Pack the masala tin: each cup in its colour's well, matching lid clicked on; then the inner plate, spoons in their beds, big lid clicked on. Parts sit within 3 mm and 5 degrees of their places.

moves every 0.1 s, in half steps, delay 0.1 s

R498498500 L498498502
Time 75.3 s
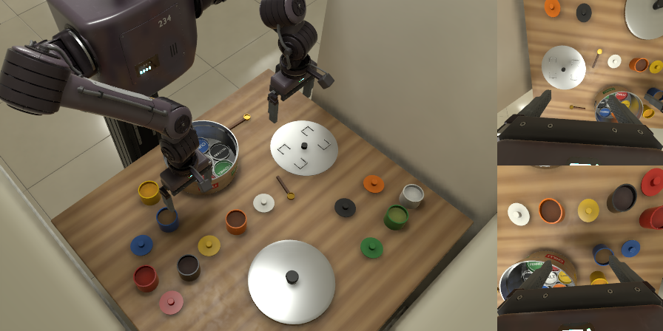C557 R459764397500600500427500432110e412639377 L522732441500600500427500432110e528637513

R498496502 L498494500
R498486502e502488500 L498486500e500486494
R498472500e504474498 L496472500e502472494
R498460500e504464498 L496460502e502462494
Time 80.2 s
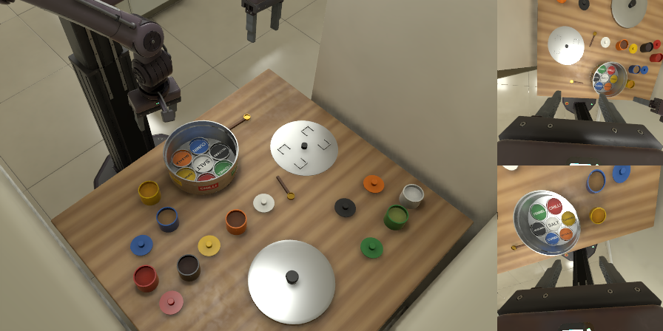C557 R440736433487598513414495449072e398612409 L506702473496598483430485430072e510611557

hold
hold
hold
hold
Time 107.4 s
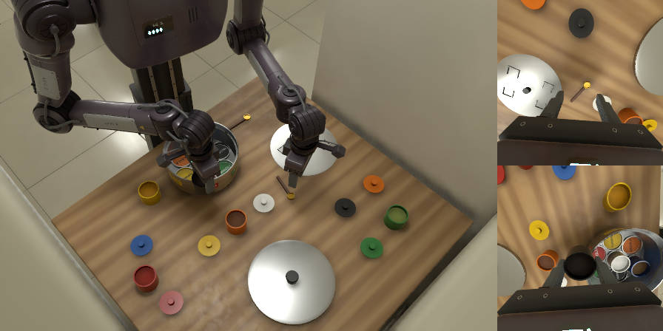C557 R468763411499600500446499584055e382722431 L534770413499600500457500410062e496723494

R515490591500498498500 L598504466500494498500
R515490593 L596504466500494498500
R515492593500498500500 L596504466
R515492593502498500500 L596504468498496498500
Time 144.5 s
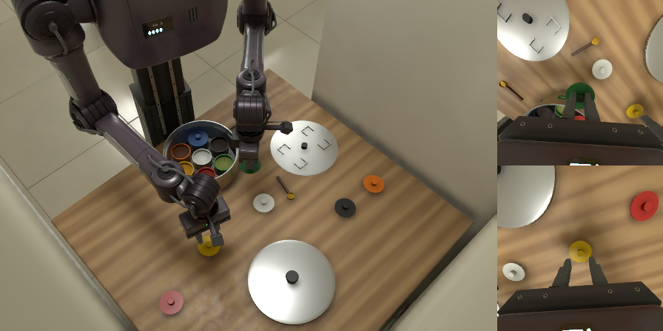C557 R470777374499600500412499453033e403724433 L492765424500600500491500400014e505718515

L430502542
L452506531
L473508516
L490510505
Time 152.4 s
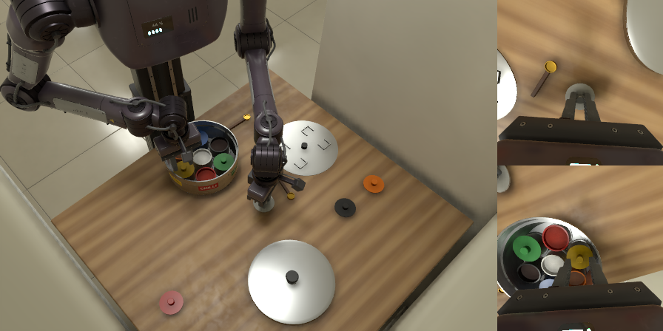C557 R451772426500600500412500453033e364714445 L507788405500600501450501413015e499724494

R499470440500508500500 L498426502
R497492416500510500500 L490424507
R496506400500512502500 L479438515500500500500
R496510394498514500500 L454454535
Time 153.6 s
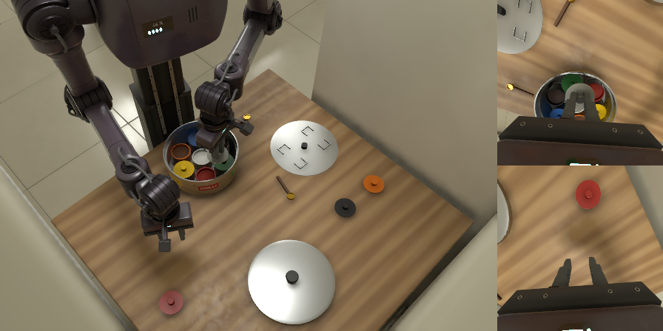C557 R450771364500600501401500484033e402724436 L471763432500600500450500413015e510718513

R496512396498514500500 L458508532
R496514404498512500500 L477516515
R497514418498510500500 L492520504
R497516450498506500500 L500522502
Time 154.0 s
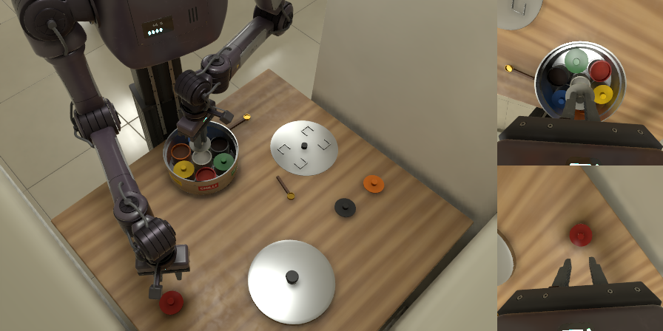C557 R449774342500600501400500493033e408722419 L464766437500600500450500413015e513718512

R497516480 L500518502
R498508496 L498510504
hold
L500500502
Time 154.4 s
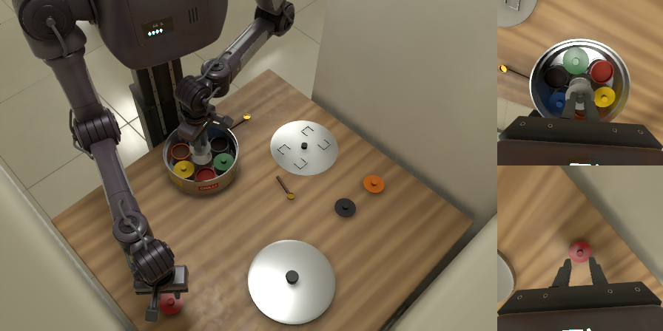C557 R449777337500600501400500495033e408722417 L463769437500600500450500413015e514718512

hold
hold
hold
R498516502 L502516500
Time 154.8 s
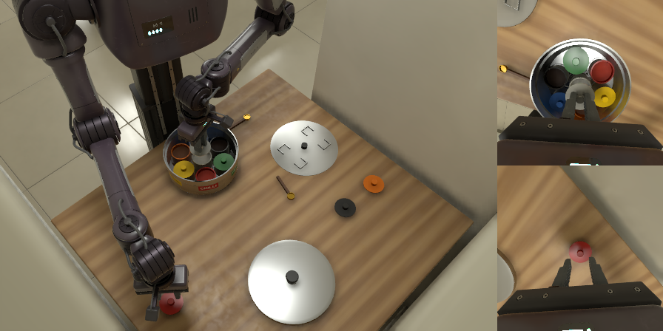C557 R449777337500600501400500495033e408722417 L464769437500600500450500413015e514718512

R498532504 L504534500
R498544504 L502538500
R498546502 L500534500
R498536500 L500528502
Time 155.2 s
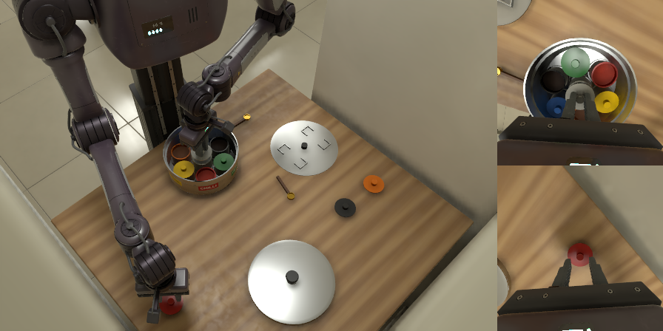C557 R449785337500600501400500495033e407722416 L464776437500600500450500413015e515718511

R500520500 L500520504
R500508502 L498516504
L500518502
hold
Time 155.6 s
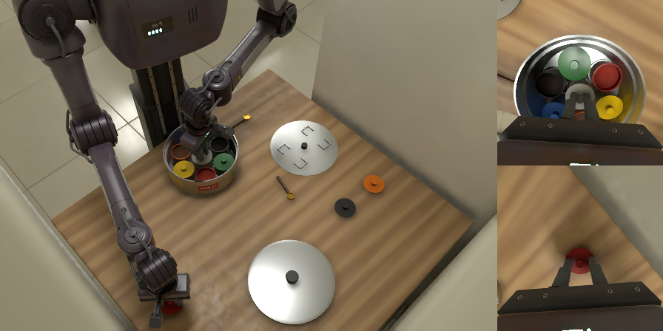C557 R449789337500600500400500495033e407722415 L464779437500600500450500413015e516718511

hold
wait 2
R500498502500500500466 L500506504500500500519
L500500504
L500498504
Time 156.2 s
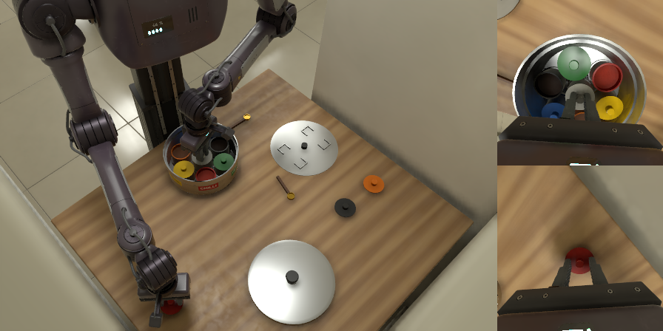C557 R449789337500600501400500495033e407722415 L464779437500600500450500413015e516718511

L500496504
L500484502
L500470502
R500488502 L500454502
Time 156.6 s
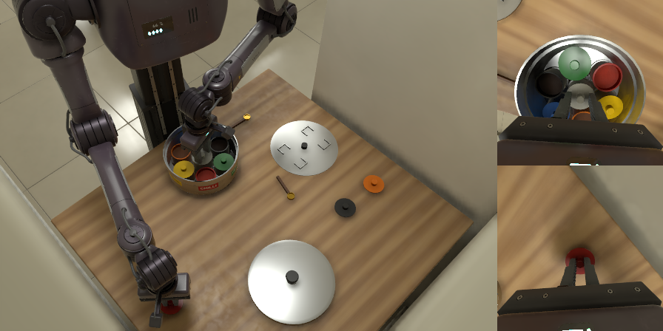C557 R449789337500600501400500495014e407722416 L464777437500600500450500413034e515718511

R500472502 L508444502
R498450502 L536454496500498500500
R500432506 L564472492500494500500
R503434518 L586490491500492500500
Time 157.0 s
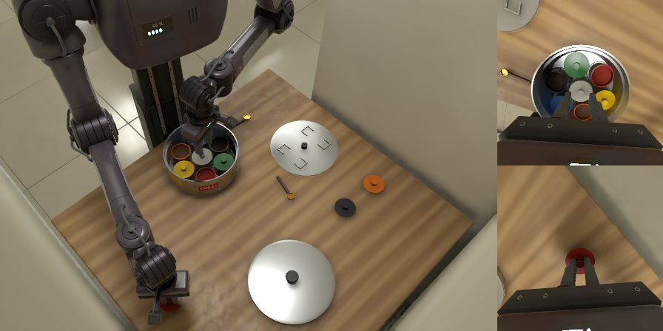C557 R449781337500600500400500495014e408722418 L470767436499600500451500413034e512716517

R508448536 L597502488500492498500e450490537
R514464563 L601506488500490498500e439494524
R517478587 L601506488500490498500
R518486599 L601506486500488498500
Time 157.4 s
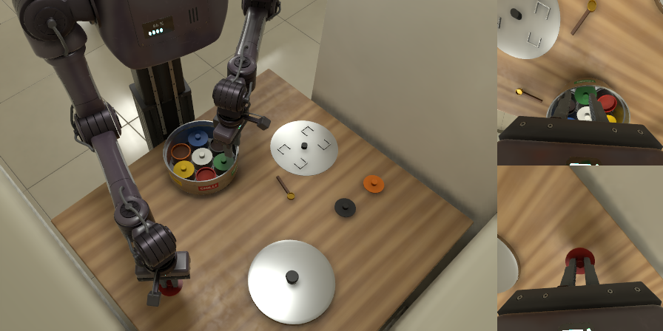C557 R451771347500600500400500495014e406724427 L491767433499600500457500410034e499714523

R520490601 L601506486500488498500
R522492601e473500558 L601508486500488500500
R522492601 L603508484500488500500
R520492599 L601506484500488498500
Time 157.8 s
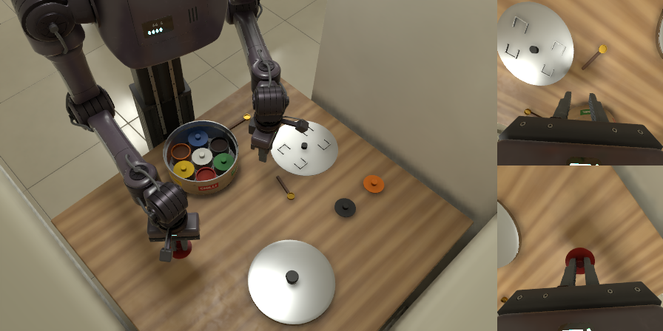C557 R456769369500600500400500495014e398724440 L514769431499600501466500406034e486717514

R518492599 L601506484498486498500
R520490601 L601506484498486498500
R520490603 L601506484500488498500
R520492601 L603504484500488498500
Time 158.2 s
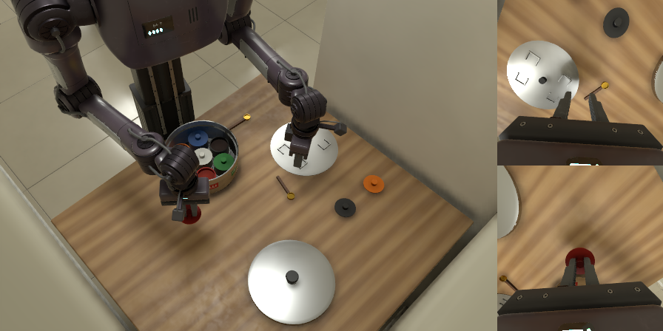C557 R460767391499600500400499495014e388722446 L536771427499600500475500403034e487722500

R520492599 L603504484500488498500
R520494597 L601506486500488498500
R517496593 L601506486500488498500
R514500571 L599504486500490498500
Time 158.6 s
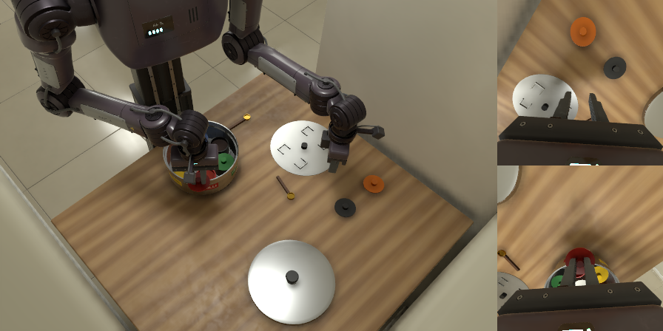C557 R465765413499600500400499495014e380721442 L559772424499600500484500401034e497724486

R509506546 L597504486500492498500
R503510522 L589508487500492498500
R500512506 L578512490498494498500
R498512500 L546514495
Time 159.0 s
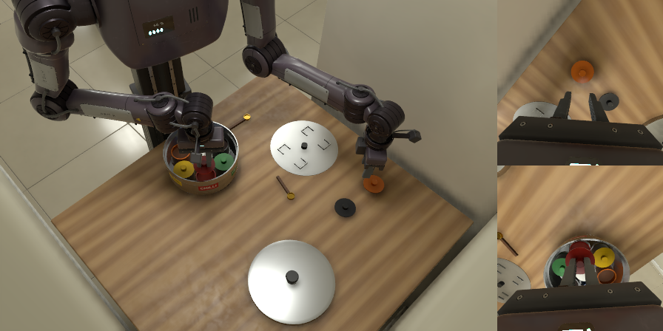C557 R467767422499600500400499495014e379721441 L578774421499600501490501401034e508723478

R498508500 L518512499
R496504500 L502506502
hold
hold
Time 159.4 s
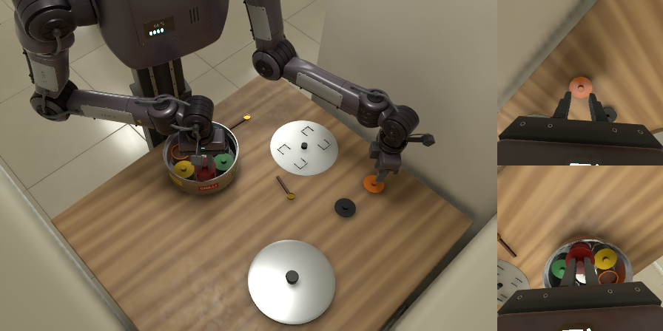C557 R467769422499600500400499495014e379721440 L585777421500600500491500400034e512722475

hold
hold
hold
L494498500
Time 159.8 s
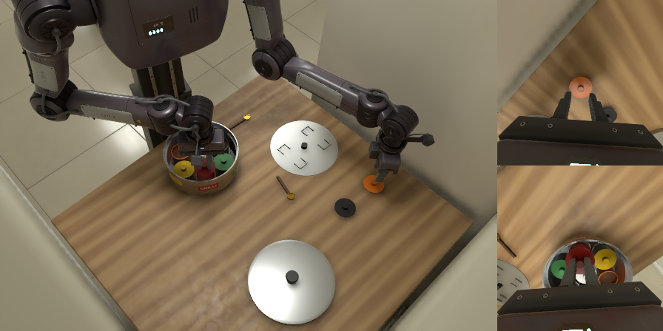C557 R467769422499600501400499495014e379721440 L585777421500600500491500400034e512722476

hold
hold
hold
R498518502 L496514498
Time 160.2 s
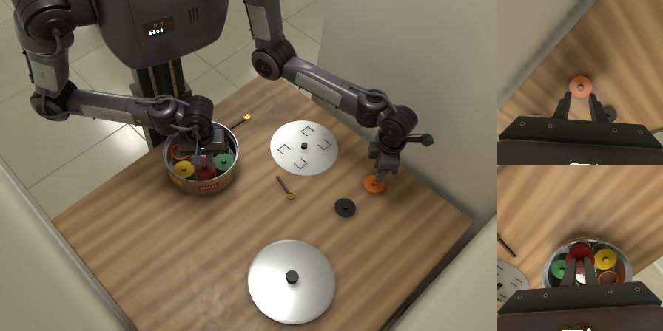C557 R467769422499600500400499495014e379721440 L584777420500600500491500400034e512722476

R498536502 L494532498
R498540500 L494544498
R498534500 L496544500
R496526502 L498534500
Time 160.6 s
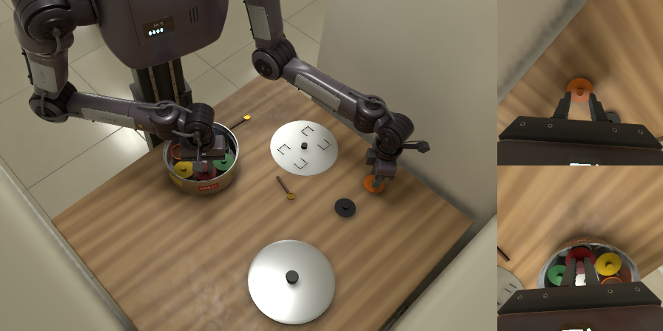C557 R467777422499600501400499495014e379721439 L584786420500600500491500400034e513722476

R496518502 L498522500500500500500
R498516502
R498514500 L498500502
R498514502
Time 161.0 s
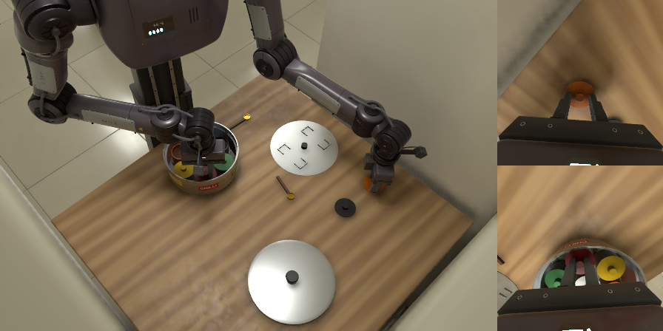C557 R467779422500600500400500495014e378721438 L583789420500600500491500400034e513722476

hold
hold
hold
hold
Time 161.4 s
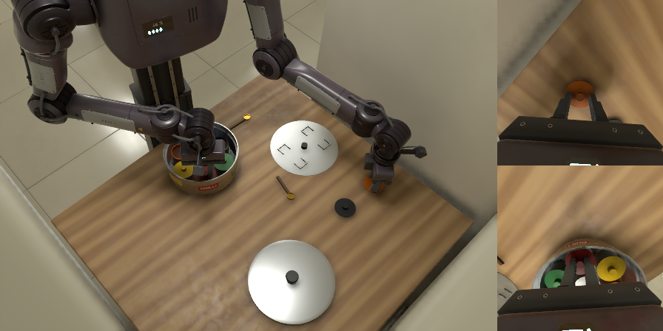C557 R467779422500600500400500495014e379721438 L584789420500600500491500400034e513722475

R498512502
hold
L500500500
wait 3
R498506502500500500519 L500498502500500500466
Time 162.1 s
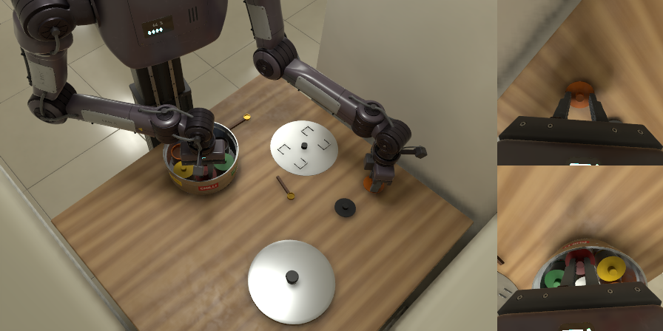C557 R467779422500600500400500495014e379721438 L584789420500600500491500400034e513722475

R498500502 L502498502
R498498502
hold
R498488502
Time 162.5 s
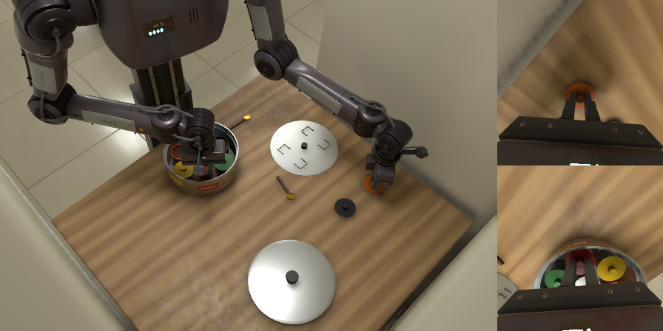C557 R467779422499600500400499495015e378721438 L584789420500600500491500400015e514722475

R496476500 L498496502
R496458500 L498488500
R500446496 L498476500
R505450476500502500500e525504521 L496452500
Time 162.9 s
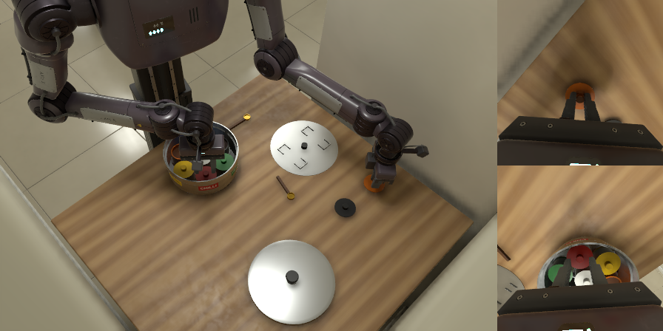C557 R467771421500600500400500495033e379721440 L584787420500600500491500400015e513722475

R509464453 L494432502
R516478429500504500500 L484430503
R521490411500506500500 L468442504
R523496405500508500500 L436460510
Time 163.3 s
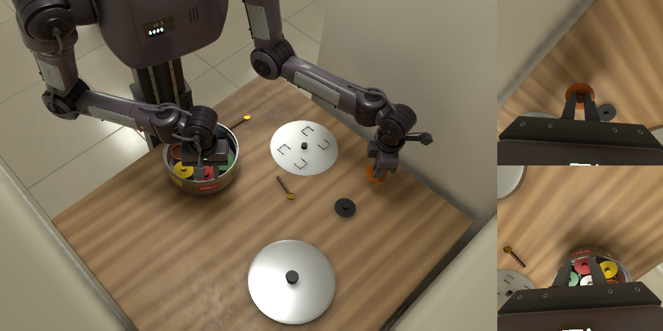C557 R471766406500600501400500498033e389723442 L581773421500600500491500400015e510723477

R523498405500508500500 L407476515
R523496405498506500500 L391488518
R523496405498506500500 L389492518
R523498405498508500500 L391494518
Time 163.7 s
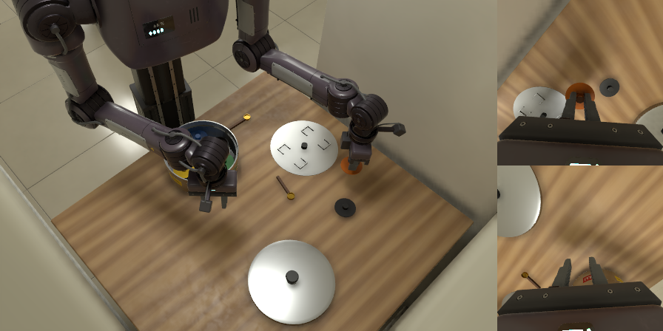C557 R476765385499600501400499504033e403724435 L560769424500600500491500400015e496724488

R522498403498508498500 L391496518e447490559
R522498403498508498500 L391496516
R523498405500508500500 L391494516
R525498404500508500500 L391494518
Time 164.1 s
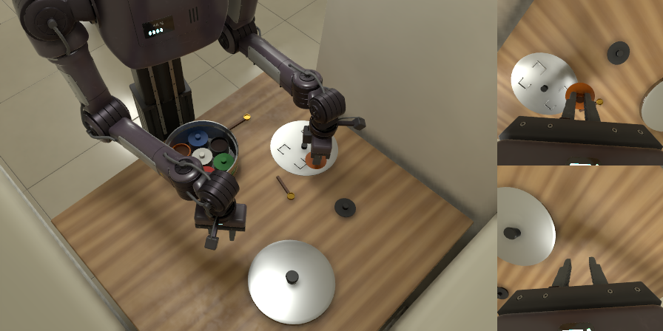C557 R482765363499600501400499510033e415722422 L536768427500600500491500400015e487721504

R525498406498508498500 L391496518
R523498407498506498500 L391496518
R519498411498506500500 L393496518
R516496431 L391496518
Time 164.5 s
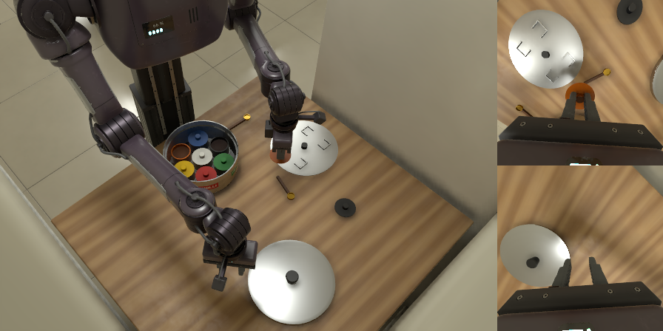C557 R487765343499600501401499515033e425715408 L512767431500600500491500400015e491716519

R511496453498502498500 L391496516
R505498478498502498500 L391496518
L391494518
L391494518
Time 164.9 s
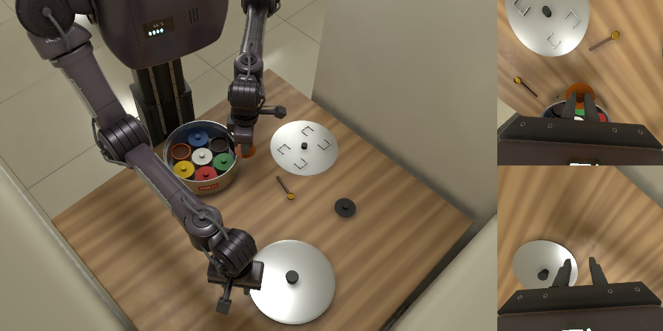C557 R489765336500600501401500516033e428712403 L488766435500600500491500400015e508714523

L391496518e542514460
L391498516
L391496516
L393496516
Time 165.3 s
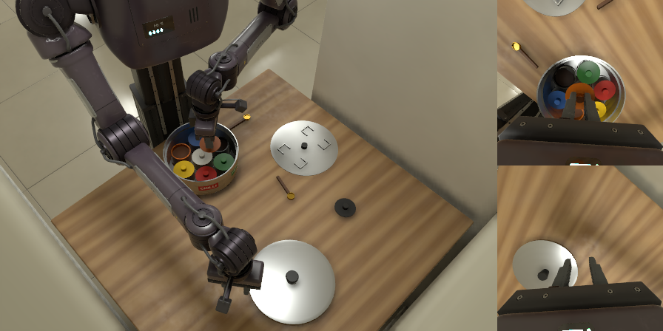C557 R489765336500600500401500516033e427712403 L464765439500600500491500400015e517717512

L393496518
L393496516
L399498516
L419502513
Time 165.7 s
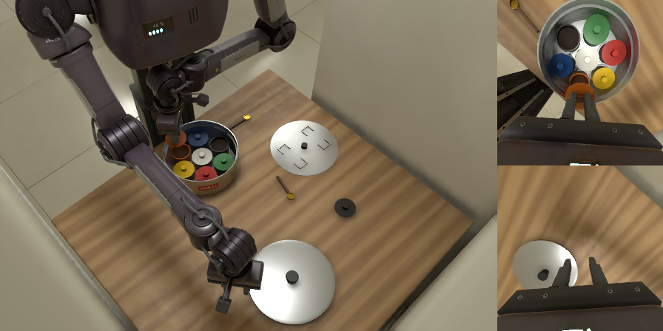C557 R489765336500600500401500516033e427712403 L441764442500600500491500400015e512722497

L444504509
L472502504
R500498502
hold
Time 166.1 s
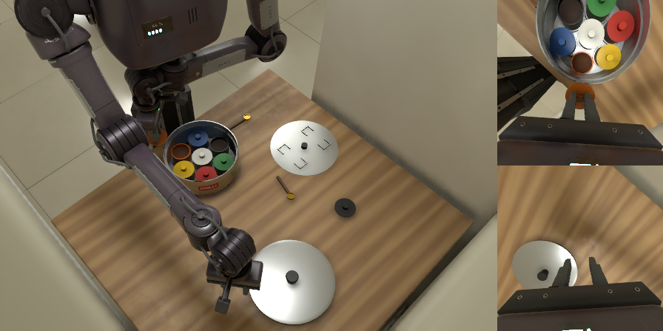C557 R489765336500600500401500516033e427712403 L434764443500600500491500400015e508723493

hold
hold
hold
L498502502
hold
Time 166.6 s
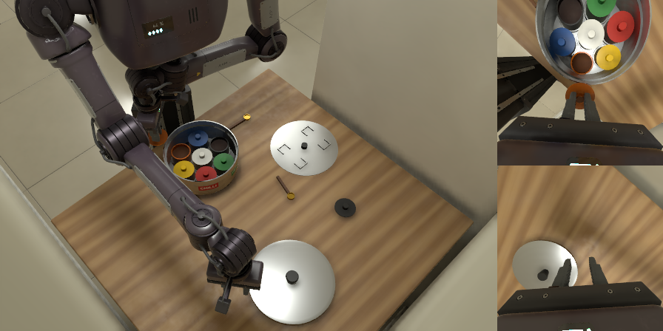C557 R489765336500600500401500516033e427712403 L434764443500600500491500400015e508723493

hold
hold
B500500503
B500499511
L500500504 B499498522
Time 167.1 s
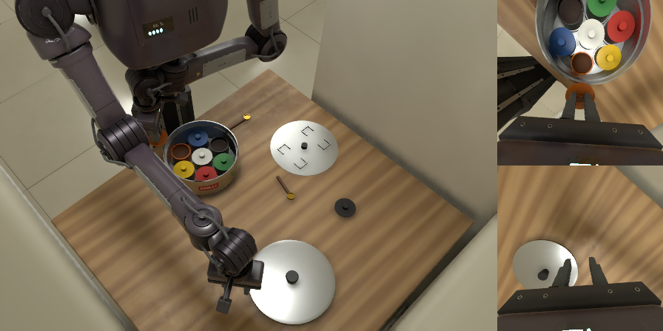C557 R490765337500600500401500515033e428712403 L434764443500600500492500400015e507723494

B498497533
B498496544
B498495554
B498495561
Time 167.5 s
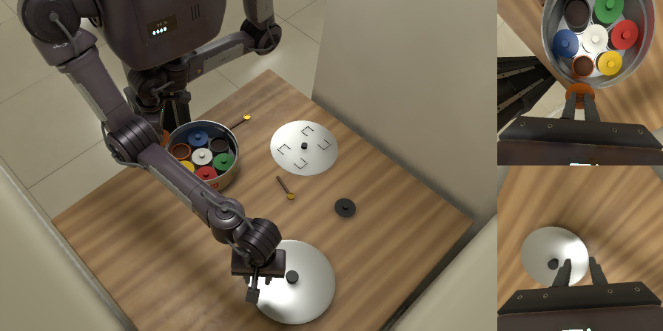C557 R506765344500600500400500502033e436712401 L436765443500600500505500400015e503723502

B498494567
B497494572
B497493575
B497493576
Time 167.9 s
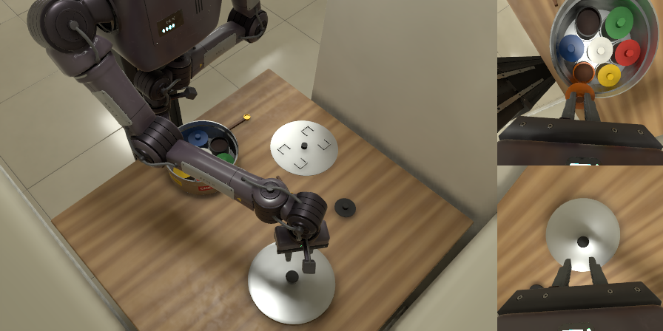C557 R530765361500600500402500480033e449712402 L441765442500600500527500404015e492723515

B497493576
B497494574
B498494569
B498495563
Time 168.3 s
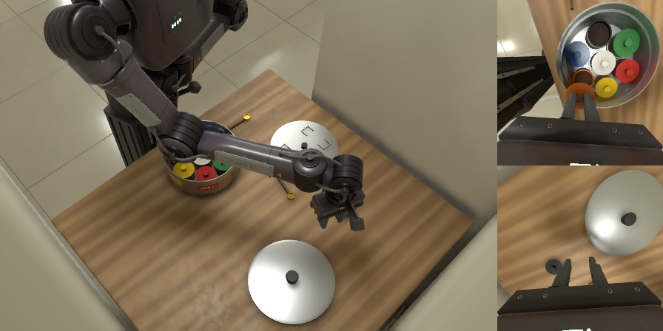C557 R548765381500600500408500461033e459712404 L444765442500600500546500411015e482723523

B498495555
B498496547
R496498500500500500500 B499497536
B499498525
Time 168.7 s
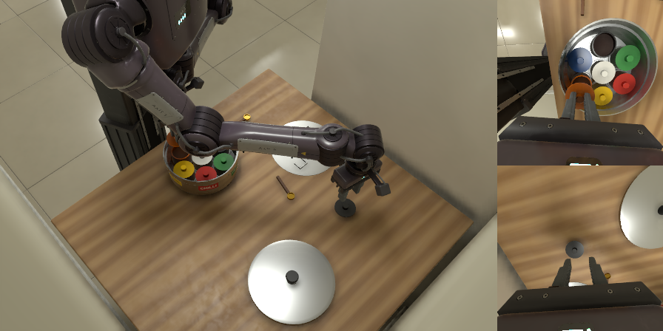C557 R561765400500600500416500446033e470712408 L448765443500600500560500420015e469723530

B499499514
hold
hold
hold
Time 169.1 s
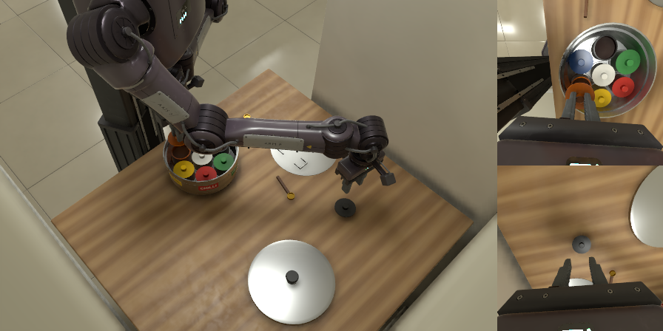C557 R562765403499600500417500444033e472712409 L448765443500600500562500422015e468723530

hold
R496520496 L498506498
R495544490 L498514494
R495562490 L498514496
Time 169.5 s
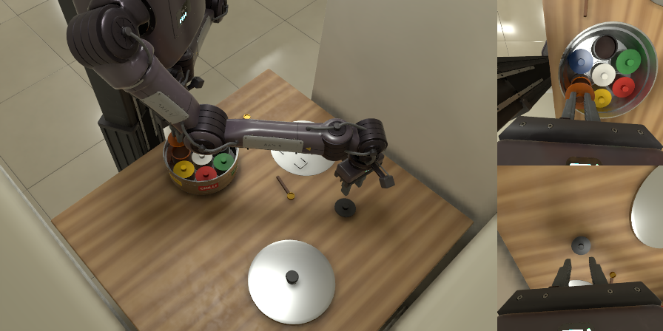C557 R562770402499600500417499444033e472712408 L448766443500600500562500422015e468723530

R498570494 L498510498
R498572498 L498510500
R498564500 L498508502
R498544502 L498504502
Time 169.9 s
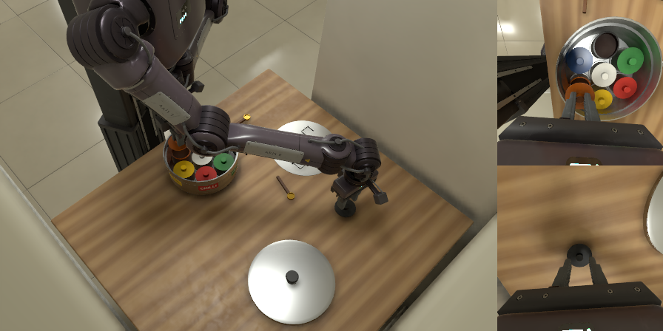C557 R561786401499600500417499444033e474711407 L448768442500600500562500422015e468723530

R498524502 L498502502
R496510500
R496502500
hold
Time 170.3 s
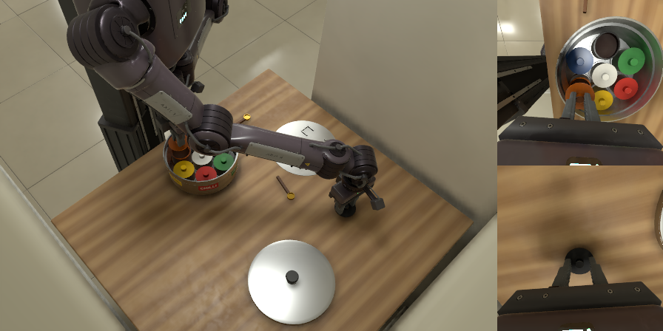C557 R561789401500600500417500444033e474710407 L448769442500600500562500422015e468723530

hold
L498518500
L498536500
L500538502
L498532502
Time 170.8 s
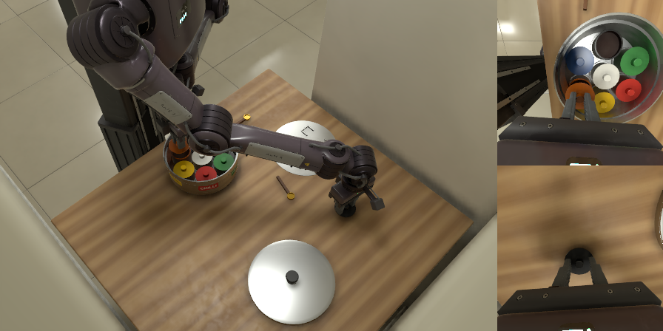C557 R561789401500600500417500444033e474710407 L448774442500600500562500422015e468723530

L498526500
L498520500
L498516500
L498514502
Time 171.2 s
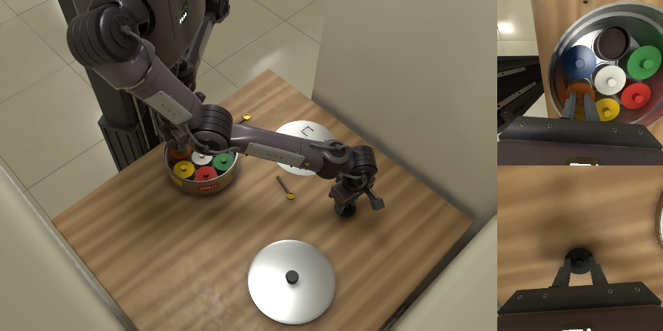C557 R561789401500600500417500444033e474710407 L448779442500600500562500422015e469723530

L498514502
hold
hold
R500498500500500500466 L498506502500500500521
R500498502 L498500502
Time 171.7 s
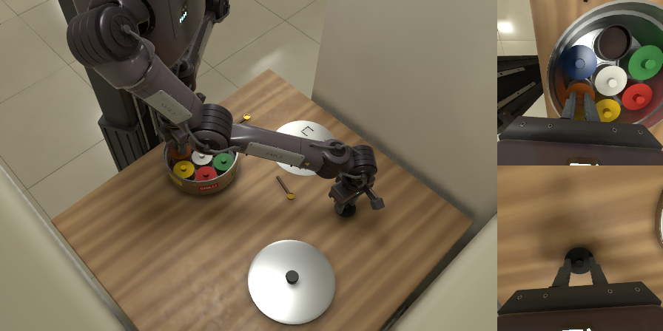C557 R561789401499600500417500444033e475710407 L448779442500600500562500422015e469723530

hold
L498498502
L498484502
L498468500
